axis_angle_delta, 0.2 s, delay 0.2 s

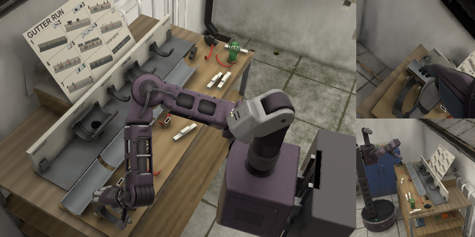R 421 75 102, 3 -1 -100, 98 -21 3, 81, tips 13 -23 96, 17 101 96, 4 102 98, -11 102 95, -24 99 77. Base. Camera 100 516 1116, 18 -63 -75, -96 -29 2

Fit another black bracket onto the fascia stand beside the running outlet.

position: 0.0 -0.1 -2.6; rotation: 0.29 -0.51 0.81 0.6; thumb: 0.0 0.0 0.0; index: 0.0 0.0 0.0; middle: 0.0 0.0 0.0; ring: 0.0 0.0 0.0; little: 0.0 0.0 -0.1
base: 0.0 0.0 0.0
